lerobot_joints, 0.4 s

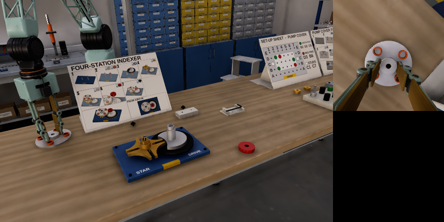R joints 33 37 131 0 12 -64, 507 -310 33, 0 0 -100, -52 85 0, 47. Torso joints 100. Camera 1469 -189 494, -84 34 -43, 41 91 -6
{"j1.pos": 33.0, "j2.pos": 36.8, "j3.pos": 131.0, "j4.pos": -0.1, "j5.pos": 12.2, "j6.pos": -64.4, "grip.pos": 27, "t1.pos": 100.2}

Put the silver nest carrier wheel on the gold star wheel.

{"j1.pos": 32.2, "j2.pos": 35.4, "j3.pos": 130.1, "j4.pos": 0.0, "j5.pos": 14.5, "j6.pos": -63.6, "grip.pos": 20, "t1.pos": 100.2}
